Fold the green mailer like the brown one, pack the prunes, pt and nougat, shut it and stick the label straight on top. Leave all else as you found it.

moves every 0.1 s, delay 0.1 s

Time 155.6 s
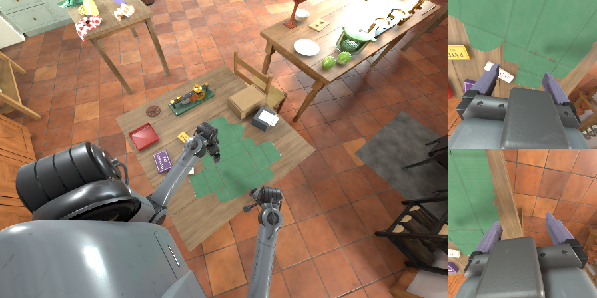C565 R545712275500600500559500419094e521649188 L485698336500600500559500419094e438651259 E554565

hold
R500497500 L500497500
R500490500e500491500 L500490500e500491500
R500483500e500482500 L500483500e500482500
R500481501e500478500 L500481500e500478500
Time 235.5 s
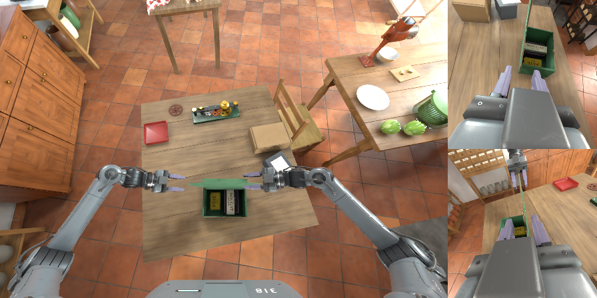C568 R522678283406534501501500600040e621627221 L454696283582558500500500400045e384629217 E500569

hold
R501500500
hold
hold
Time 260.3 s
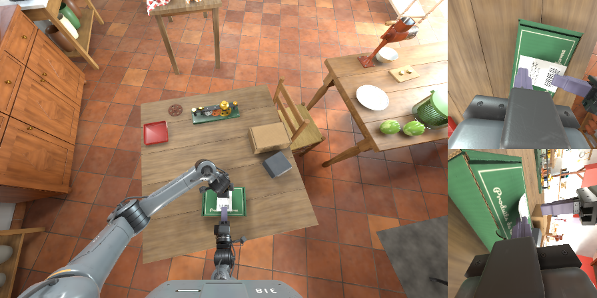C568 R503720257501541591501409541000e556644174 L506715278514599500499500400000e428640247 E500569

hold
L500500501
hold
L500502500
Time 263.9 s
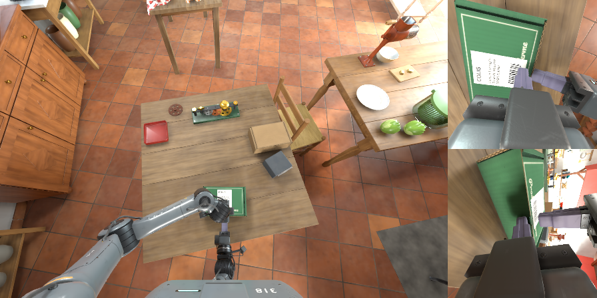C568 R503729246501541591501409541000e548643173 L505721253516599500499500400000e420645233 E500569

R520472488500500500540 L476471507500500486540
R530465491500500500540e552492481 L461474508499500483540
R538463495500500500540e559490486 L451480508499500482540
R540466499501500500537e554488489 L450486506500500482540
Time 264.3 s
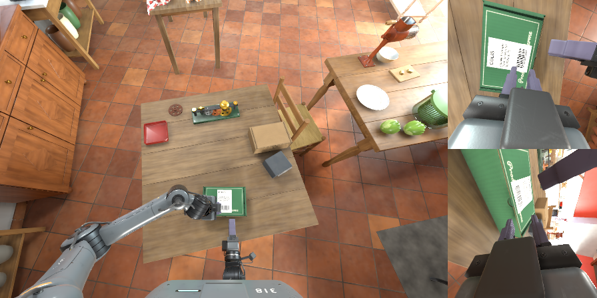C568 R516714241501541591501409541052e571639164 L490708257539592500499500400039e394634226 E500569

R526479500 L468492503501500488540
R509493500 L488497502501500496526
hold
R501500501
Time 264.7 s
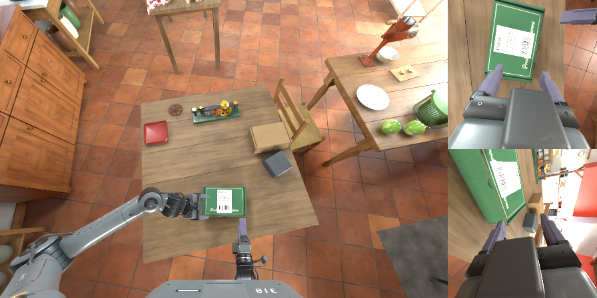C568 R523709241501541591500409541075e579636162 L482706258549587500499501400080e384628222 E500569

R500500500500500500500 L500501499
hold
L500501499
L500501499
hold
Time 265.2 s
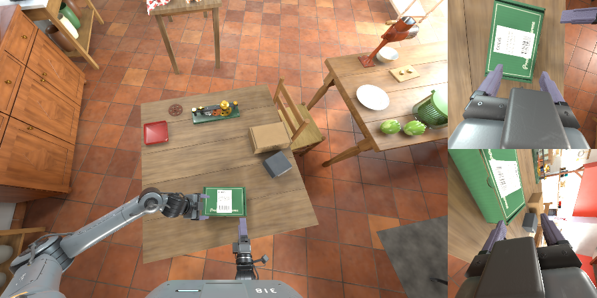C568 R523709241501541591500409541075e580636162 L482706258549587500499501400080e384628221 E500569

L500501500
hold
hold
hold
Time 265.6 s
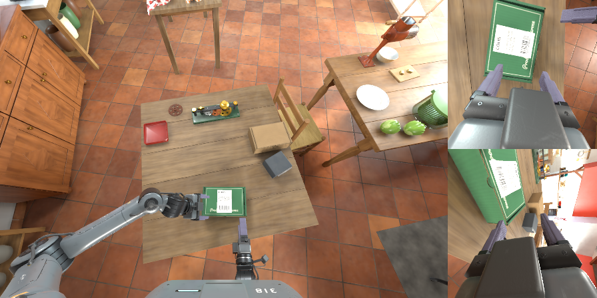C568 R523709241501541591500409541075e580636162 L482707258548587500499501400080e384628221 E500569

hold
hold
hold
hold
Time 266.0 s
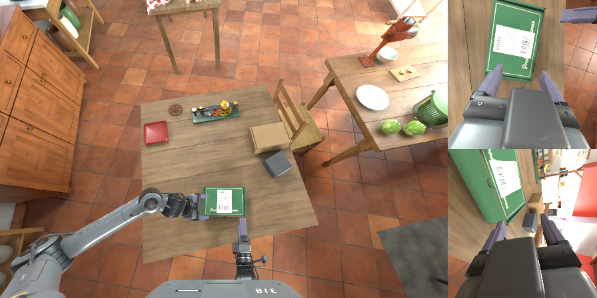C568 R523709241501541591500409541075e580636162 L482707258548587500499501400080e384628221 E500569

hold
hold
hold
hold
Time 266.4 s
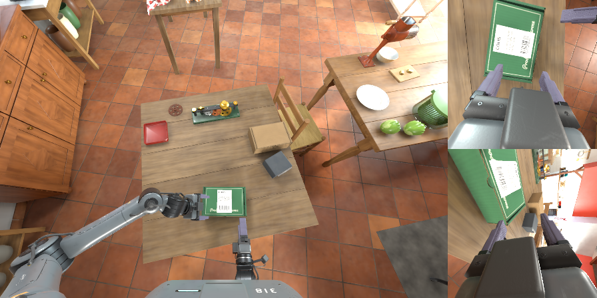C568 R523709241501541591500409541075e580636162 L482707258548587500499501400080e384628221 E500569

done
